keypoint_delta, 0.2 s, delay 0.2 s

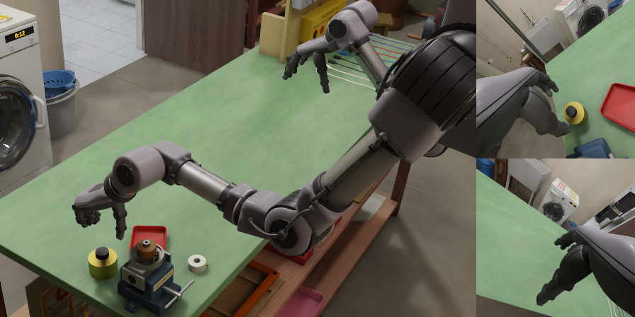R 221 699 1446, 0 100 0, -78 0 63, 96, tips 15 -12 123, 26 105 124, 5 106 125, -16 106 122, -40 102 103. L -229 856 1018, -1 100 0, 88 1 -47, 68, tips 15 -5 125, 24 -88 125, 5 -88 125, -11 -40 66, -27 -38 60. Base. Camera 987, 4 55 84, 100 -6 0

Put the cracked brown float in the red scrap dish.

R500500500 L517485489483500481521502516t500500500i500500500m500499500r500500500l500500500 B500500500
